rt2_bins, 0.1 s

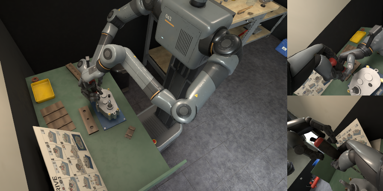R 505 -88 1084, -31 95 -1, 95 31 0, 4, tips 17 36 123, 24 57 125, 6 57 125, -14 57 121. L 515 -114 1139, 0 0 -100, -92 40 0, 42, tips 17 -18 123, 26 -76 125, 6 -76 125, -13 -40 67. Base. Camera 698 392 1807, -42 -39 -82, -77 62 10

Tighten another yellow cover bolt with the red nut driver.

0 128 128 128 128 128 128 244 128 128 128 128 128 128 128 128 128 128 128 128 128 128 128 128 128 138 148 128 126 128 128 130 128 128 130 128 128 128 128 128 128 128
